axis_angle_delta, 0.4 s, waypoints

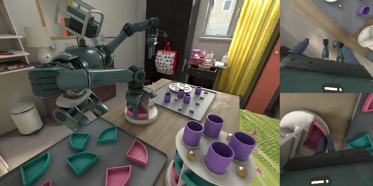R 424 -287 863, -1 3 -100, -18 -98 -3, 8. L 460 170 1067, 0 0 -100, -12 -99 0, 110. Base. Camera 515 -791 1240, -13 88 -46, 99 15 2

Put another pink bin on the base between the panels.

right position: -0.1 0.4 0.0; rotation: 0.97 -0.24 0.01 3.8; gripper: 0.9
left position: 0.0 0.0 0.0
base: 0.0 0.0 0.0
